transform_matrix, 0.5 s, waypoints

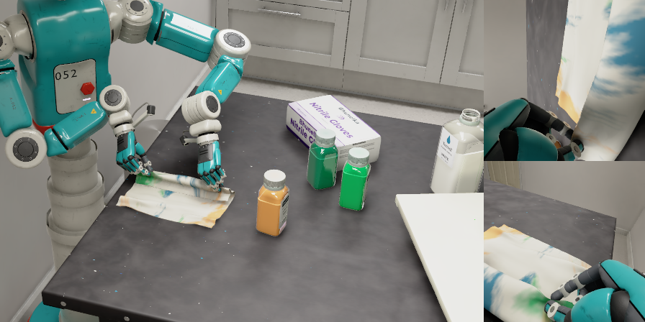R 284 78 34, 41 50 -76, 69 -71 -10, 0, tips 10 25 81, 11 35 82, 4 29 44, -7 28 40, -14 27 36. L 399 183 34, 30 41 -86, -69 71 10, 0, tips 10 -25 81, 11 -35 82, 5 -29 44, -6 -27 40, -14 -26 36. Camera 1472 -399 888, -72 43 -54, 49 87 3
right matrix: 0.594 0.693 0.408 0.284 0.488 -0.714 0.502 0.078 0.640 -0.099 -0.762 0.034; gripper: 0.000; thumb: 0.010 0.025 0.081; index: 0.011 0.035 0.082; middle: 0.004 0.029 0.044; ring: -0.007 0.028 0.040; little: -0.014 0.027 0.036
left matrix: -0.657 -0.692 0.300 0.399 -0.565 0.715 0.413 0.183 -0.500 0.102 -0.860 0.034; gripper: 0.000; thumb: 0.010 -0.025 0.081; index: 0.011 -0.035 0.082; middle: 0.005 -0.029 0.044; ring: -0.006 -0.027 0.040; little: -0.014 -0.026 0.036

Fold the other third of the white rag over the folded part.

right matrix: 0.596 0.693 0.406 0.276 0.488 -0.714 0.502 0.087 0.637 -0.101 -0.764 0.015; thumb: 0.011 0.028 0.080; index: 0.012 0.032 0.081
left matrix: -0.658 -0.692 0.298 0.391 -0.564 0.715 0.414 0.192 -0.500 0.104 -0.860 0.015; thumb: 0.010 -0.028 0.080; index: 0.011 -0.033 0.081; middle: 0.004 -0.029 0.044; little: -0.014 -0.026 0.037
